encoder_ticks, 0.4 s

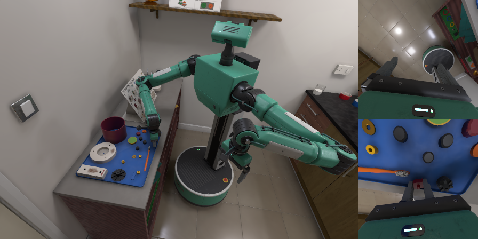R joints 64 28 -90 104 -115 84 -83, 494 -65 26, -1 0 -100, -33 -95 1, 25. L joints 3 87 13 127 97 -104 37, 390 449 313, 0 0 -100, 0 -100 0, 110. Torso joints 663. Base. Camera 818 675 900, -44 -64 -63, -85 53 7
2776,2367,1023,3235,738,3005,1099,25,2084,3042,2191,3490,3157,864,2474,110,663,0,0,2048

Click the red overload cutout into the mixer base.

2786,2381,1033,3255,754,3016,1112,0,2084,3042,2192,3490,3157,863,2475,110,663,0,0,2048
